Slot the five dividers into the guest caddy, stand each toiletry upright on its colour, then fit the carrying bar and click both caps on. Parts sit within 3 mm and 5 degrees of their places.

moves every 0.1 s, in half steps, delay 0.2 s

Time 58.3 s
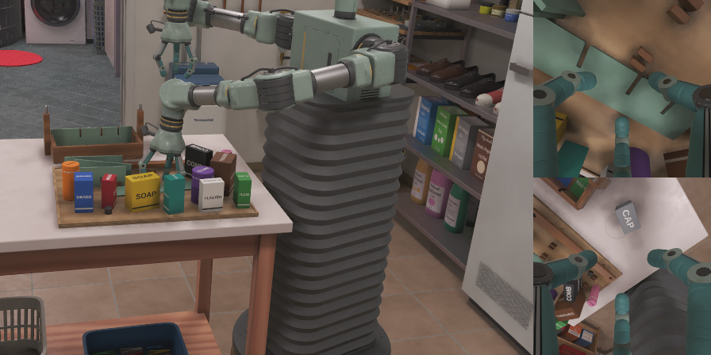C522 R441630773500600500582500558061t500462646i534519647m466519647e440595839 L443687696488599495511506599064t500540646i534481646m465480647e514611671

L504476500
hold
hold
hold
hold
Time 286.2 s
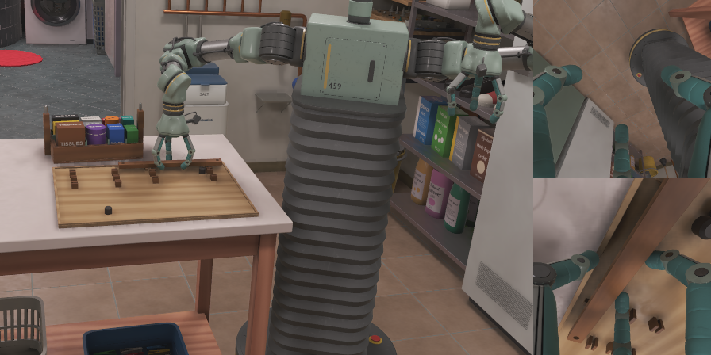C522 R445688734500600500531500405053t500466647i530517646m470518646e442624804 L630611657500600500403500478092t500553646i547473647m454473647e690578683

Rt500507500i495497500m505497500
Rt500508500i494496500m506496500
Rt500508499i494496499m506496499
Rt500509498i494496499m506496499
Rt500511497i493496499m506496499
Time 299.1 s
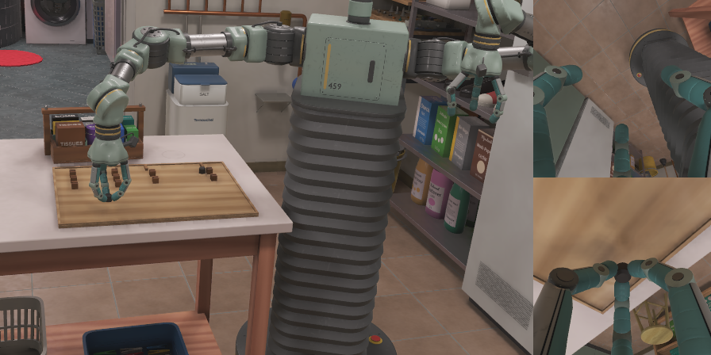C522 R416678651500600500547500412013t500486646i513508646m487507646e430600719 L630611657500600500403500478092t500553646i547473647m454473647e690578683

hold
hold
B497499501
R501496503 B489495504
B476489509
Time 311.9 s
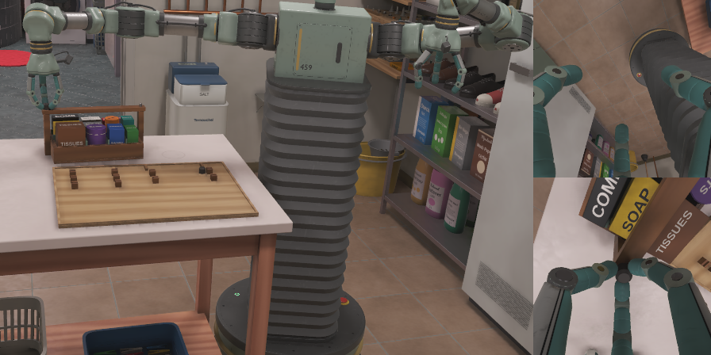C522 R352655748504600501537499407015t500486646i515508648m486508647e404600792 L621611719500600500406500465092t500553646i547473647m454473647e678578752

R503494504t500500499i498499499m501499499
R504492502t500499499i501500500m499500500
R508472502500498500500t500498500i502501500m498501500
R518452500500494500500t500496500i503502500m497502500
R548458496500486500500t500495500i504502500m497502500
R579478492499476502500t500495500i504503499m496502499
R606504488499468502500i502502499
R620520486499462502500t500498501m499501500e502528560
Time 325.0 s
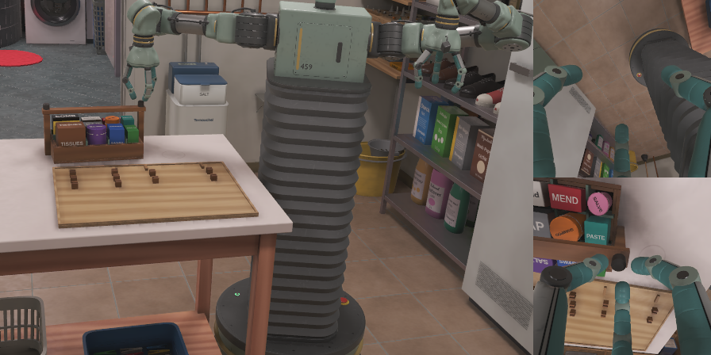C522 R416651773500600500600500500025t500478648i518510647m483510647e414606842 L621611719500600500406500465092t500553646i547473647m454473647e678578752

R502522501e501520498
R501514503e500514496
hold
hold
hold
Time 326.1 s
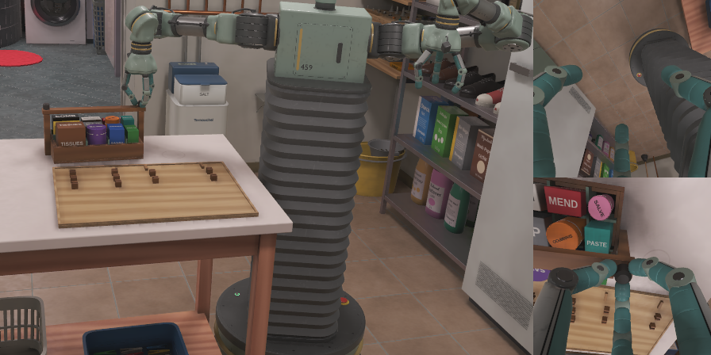C522 R415656773500600501600500500015t500485647i514508647m486508648e415609842 L622611719500600500406500465092t500553646i547473647m454473647e678578752

Rt500503497i495497496m507496496
Ri495498497
hold
Rt500503499
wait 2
R501494503
R501490503
hold
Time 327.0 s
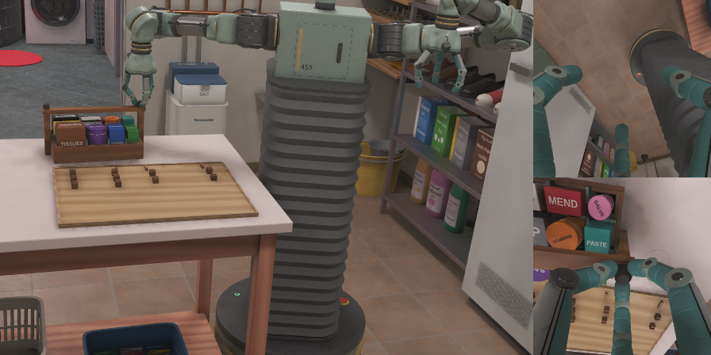C522 R415656773500600501600500500014t500486646i514508647m486508647e415609842 L621611719500600500406500465092t500553646i547473647m454473647e678578752

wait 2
Rt500502500i497499499m503498499
Rt500499500i500499500m500499500
R504472502t500498500i501501500m499501500
R504446502t500497499i502501499m498501499
R502416501t500496499i504502499m497502499
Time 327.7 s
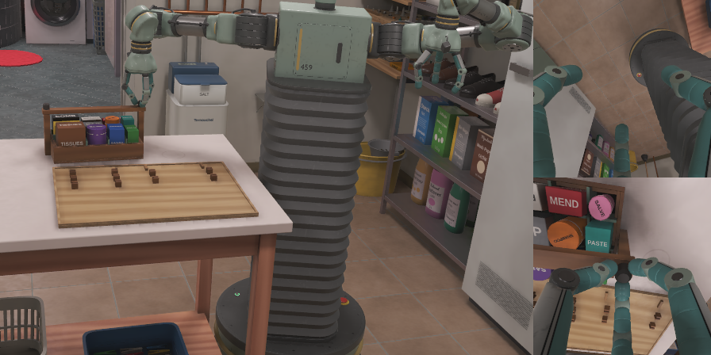C522 R415654773500600500600500499017t500485647i515508647m485509648e415608842 L621611719500600500406500465092t500553646i547473647m454473647e678578752

R501404503t500490500i509505500m492505500
R502408501t500490500i508505500m492505499e489462483
R504426502e492468485 Le502500501
R504454502t500497500m497501500
R501478503
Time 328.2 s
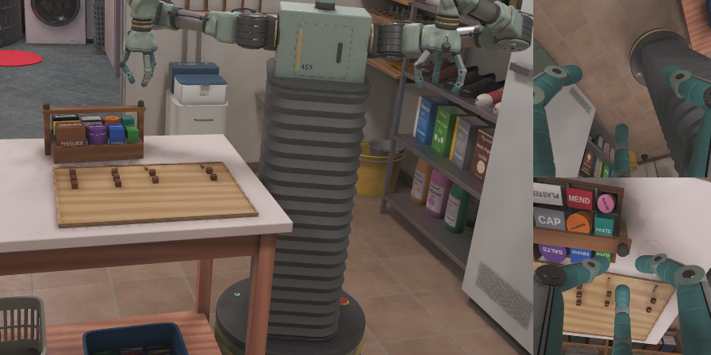C522 R416636773500600500600500499037t500473646i523513647m477514646e413600840 L622611719500600500406500465092t500553646i547473647m454473647e678578752

hold
hold
hold
hold
hold
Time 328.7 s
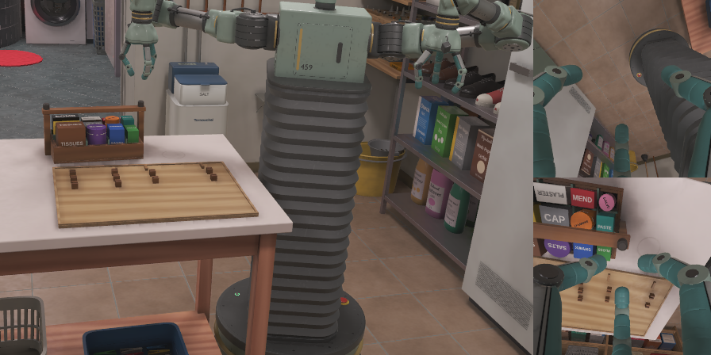C522 R415633773500600500600500499039t500473646i524514647m476514647e413598839 L621611719500600500406500465092t500553646i547473647m454473647e678578752

hold
hold
hold
hold
hold
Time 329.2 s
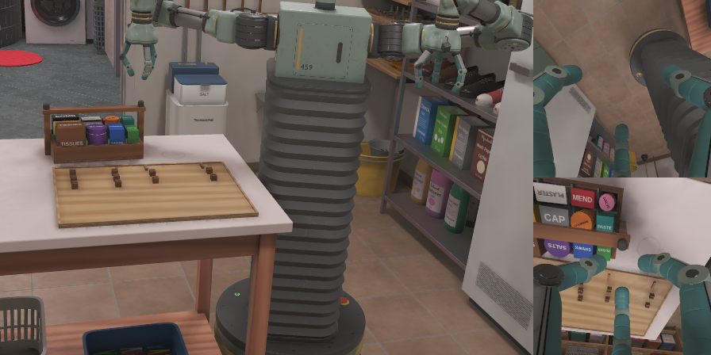C522 R415634773500600500600500500039t500473646i524514647m476514647e413598839 L622611719500600500406500465092t500553646i547473647m454473647e678578752

done
